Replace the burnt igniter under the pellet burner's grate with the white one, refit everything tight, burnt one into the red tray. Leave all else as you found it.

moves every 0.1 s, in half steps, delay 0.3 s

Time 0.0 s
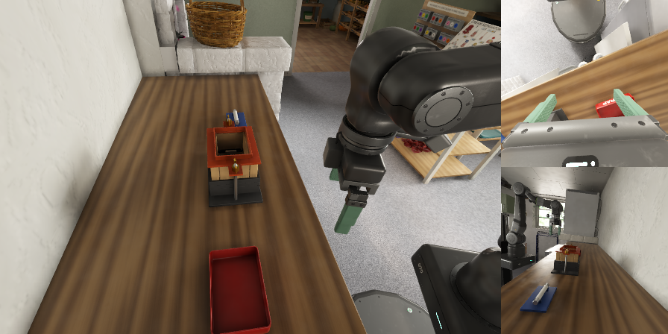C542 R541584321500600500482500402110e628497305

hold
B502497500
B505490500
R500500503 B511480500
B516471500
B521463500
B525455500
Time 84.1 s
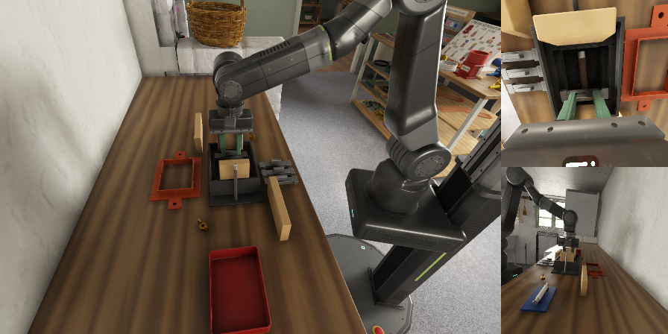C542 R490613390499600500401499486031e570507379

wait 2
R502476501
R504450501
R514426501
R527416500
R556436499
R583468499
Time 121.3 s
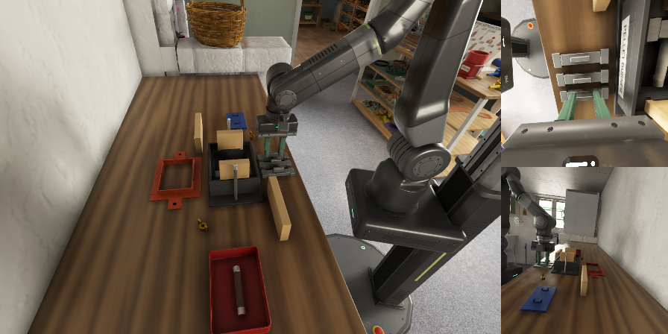C542 R522622399500600500401500486031e588500383

R500448497
R497420490
R490406480
R471416461500500497500
R449440448501500496500
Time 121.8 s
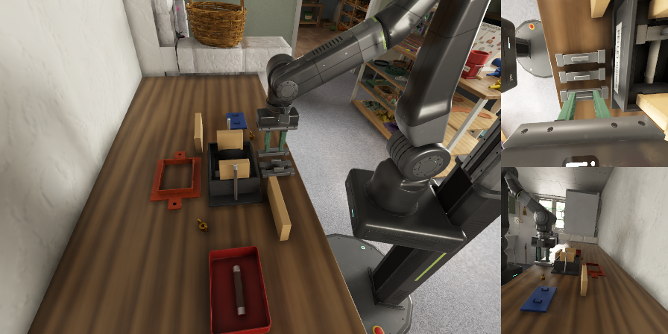C542 R521612398500600500401500486031e595498383

R424464454501500496500
R407482471499500494500
R402500488499500494500
R410516498501500496500
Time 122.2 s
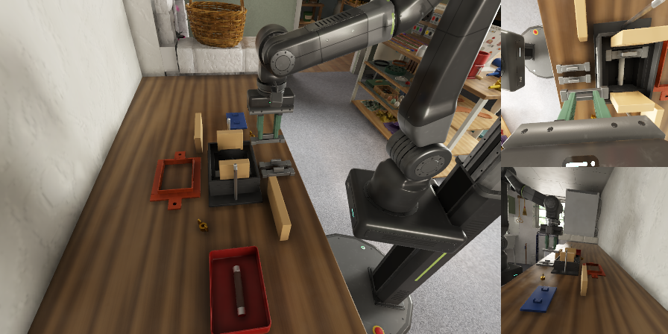C542 R511597389503600501401503486031e592499380

R440532501
R473538500500500500500
R494530501
R502520501
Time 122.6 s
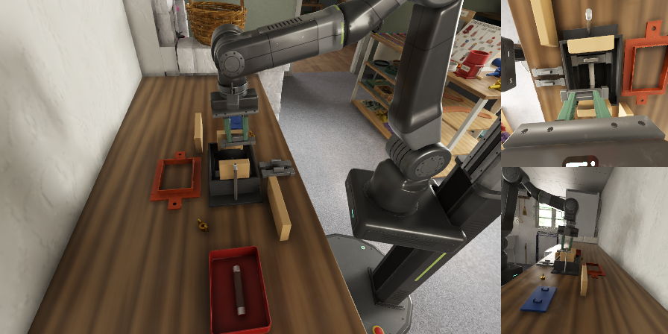C542 R492601387507600501401507486031e573506379

R502510501
hold
hold
hold
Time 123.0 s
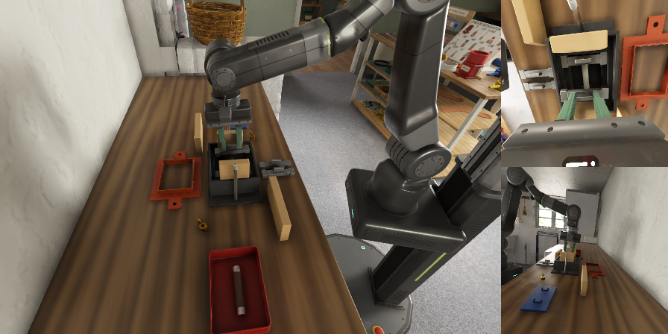C542 R490606387507600501401507486031e570507378

hold
R502506504
R502516507
R501518508
R500512507
R498506506
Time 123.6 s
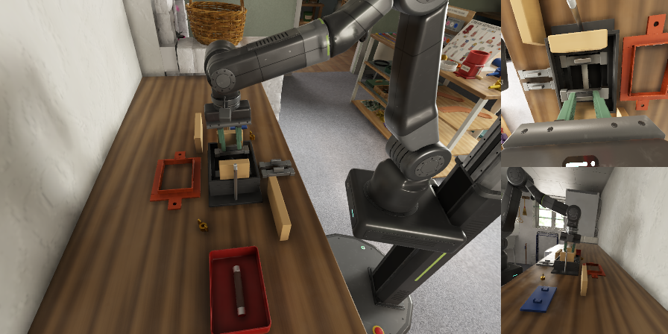C542 R490608387507600501401507486031e569508378

R496502505
R498502506499500504500
R502504507500500510500
R504506505499500512500
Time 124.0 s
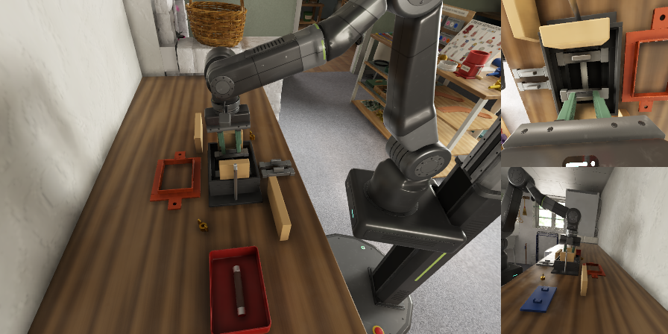C542 R490611389507600501401507486031e567509379

R503508502
R503506500
R503504500
hold
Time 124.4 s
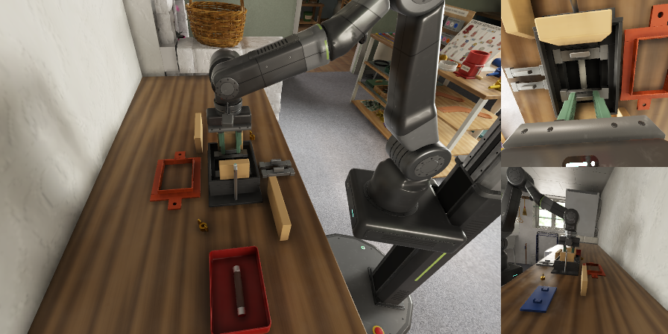C542 R490612390501600500401501486031e569508379

hold
R502500501500500500513
hold
hold
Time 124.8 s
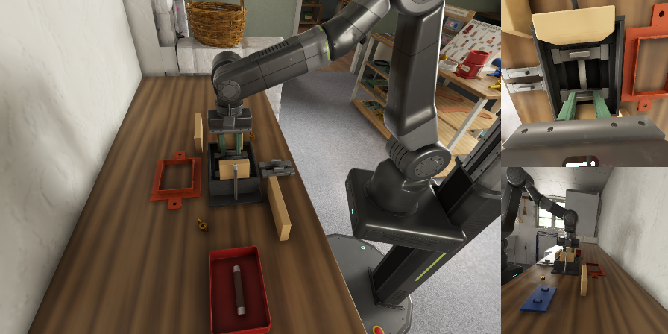C542 R490613390501600500401501486031e569508379

hold
hold
R503498500
hold
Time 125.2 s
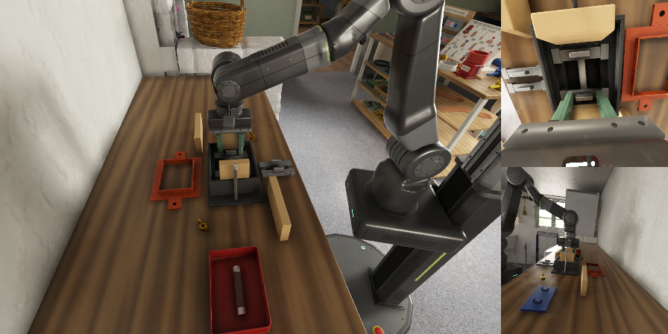C542 R490613390501600500401501486044e569508379

hold
hold
hold
R504498501
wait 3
R503476500
R510454500
